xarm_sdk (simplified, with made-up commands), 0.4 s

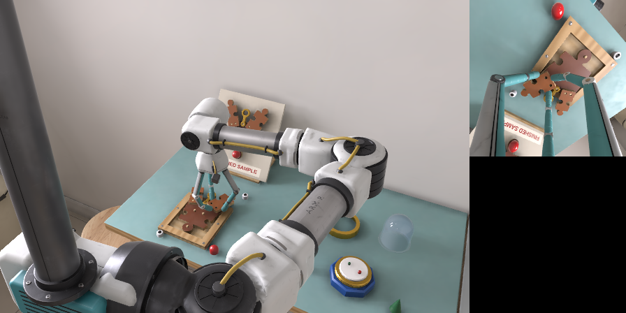R 530 8 856, 0 0 -100, 2 100 0, 35, tips 0 -27 199, 11 7 197, -26 18 199. Camera -223 -326 1671, 74 27 -62, 33 -94 -1
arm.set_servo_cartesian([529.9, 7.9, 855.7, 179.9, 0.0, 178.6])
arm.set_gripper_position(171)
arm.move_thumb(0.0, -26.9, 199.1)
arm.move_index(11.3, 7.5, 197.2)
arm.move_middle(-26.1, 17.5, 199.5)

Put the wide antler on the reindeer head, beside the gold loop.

arm.set_servo_cartesian([530.1, 7.9, 849.5, 179.9, 0.1, 178.6])
arm.set_gripper_position(100)
arm.move_thumb(0.0, -16.2, 197.2)
arm.move_index(7.1, 5.9, 196.6)
arm.move_middle(-11.2, 3.6, 195.5)
